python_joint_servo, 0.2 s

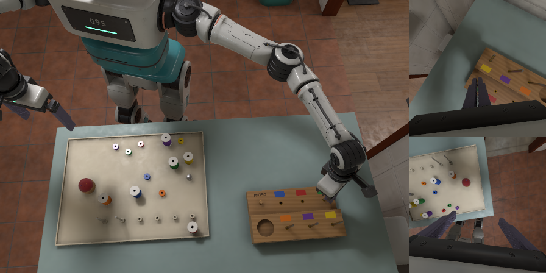R joints 110 22 -84 91 -71 103 -108, 435 -68 243, 0 0 -100, 0 -100 0, 128. L joints 78 78 -70 45 77 -80 -157, 408 778 83, 14 21 -97, 83 -55 0, 5. Torso joints 392. Base. Camera 691 455 1030, -37 -10 -92, -25 97 0
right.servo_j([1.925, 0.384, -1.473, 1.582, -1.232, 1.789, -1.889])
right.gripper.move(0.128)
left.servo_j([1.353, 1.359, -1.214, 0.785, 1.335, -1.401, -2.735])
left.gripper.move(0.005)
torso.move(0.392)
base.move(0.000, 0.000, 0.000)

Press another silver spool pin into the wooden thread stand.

right.servo_j([1.925, 0.380, -1.474, 1.578, -1.232, 1.790, -1.890])
left.servo_j([1.327, 1.355, -1.217, 0.775, 1.353, -1.376, -2.738])
left.gripper.move(0.000)
